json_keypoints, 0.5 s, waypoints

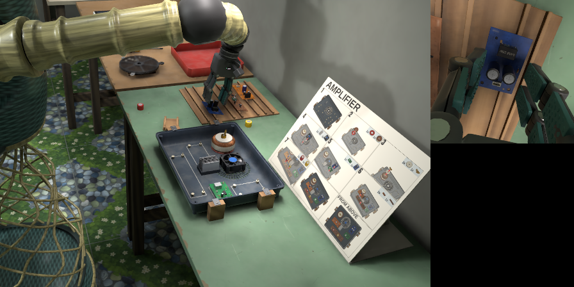R 723 105 55, -22 -3 -97, -97 -13 22, 48. Base. Camera 366 -1292 822, 21 80 -55, 98 -21 8
{"arm": {"points": [749.7, 108.4, 171.9, 756.1, 109.0, 47.3, 690.3, 100.3, 62.5]}, "base": [0.0, 0.0, 0.000]}

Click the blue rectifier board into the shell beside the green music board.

{"arm": {"points": [745.1, 107.1, 151.9, 741.1, 106.5, 29.8, 696.6, 100.5, 40.0]}, "base": [0.2, 0.0, 0.000]}
